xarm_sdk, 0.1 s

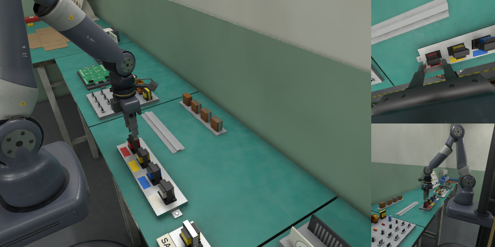R 356 96 101, 0 0 -100, -1 -100 0, 44. Base. Camera 170 -627 618, 38 72 -58, 87 -49 -5
arm.set_servo_cartesian([356.3, 95.7, 100.5, -179.8, 0.1, -0.3])
arm.set_gripper_position(343)
base.move(0.0, 0.0, 0.0)

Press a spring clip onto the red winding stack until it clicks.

arm.set_servo_cartesian([353.4, 95.9, 96.1, -179.7, 0.2, -0.3])
arm.set_gripper_position(270)
